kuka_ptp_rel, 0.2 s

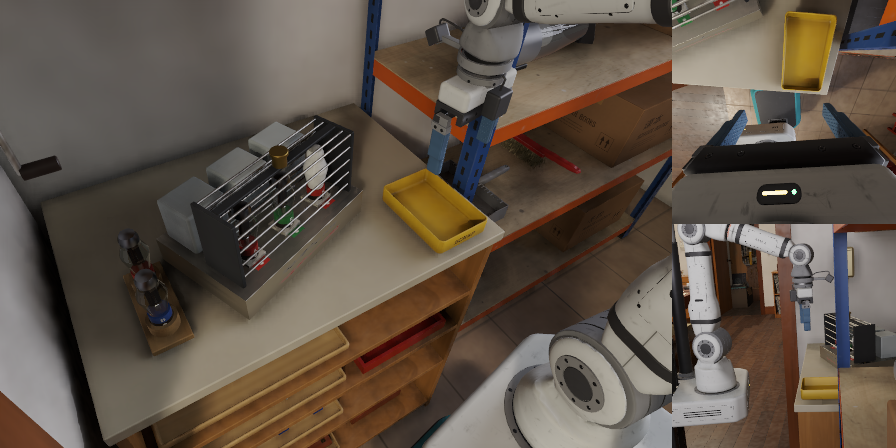R joints 17 -8 120 0 68 -17, 386 -101 227, 0 0 -100, 0 -100 0, 110. Torso joints 403. Camera 89 427 649, 51 -47 -72, -66 -75 3

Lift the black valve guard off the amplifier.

; hold
